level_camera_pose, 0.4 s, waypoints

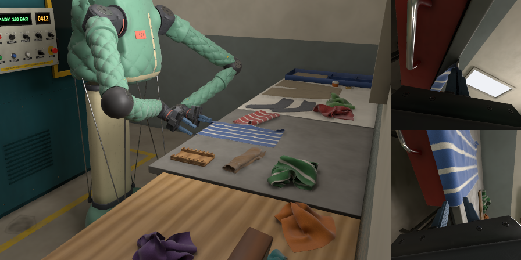R -8 582 1719, 84 42 -35, 39 -91 -16, 34. L 82 585 1890, 75 4 -66, 19 -97 16, 2. Base. Camera 1393, 1 32 95, 100 -2 0
R498645680584542465539409484034 L521646723575504434519403516002 B500500500

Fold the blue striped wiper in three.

R500648679574560469555420477061 L521646723575504434519403516001
